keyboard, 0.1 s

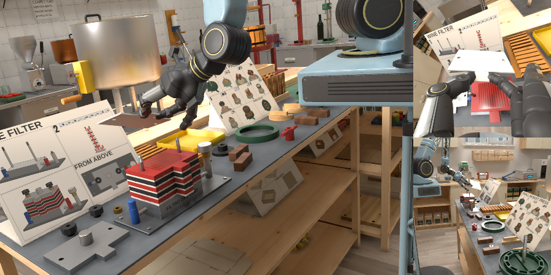R -164 210 928, -72 55 42, 66 34 67, 25, tips 0 -26 175, 30 102 174, 0 23 177, -30 95 176. Base. Camera 472, -4 30 95, 99 13 0

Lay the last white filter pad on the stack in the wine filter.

> d11 f9 s9 i4 x15
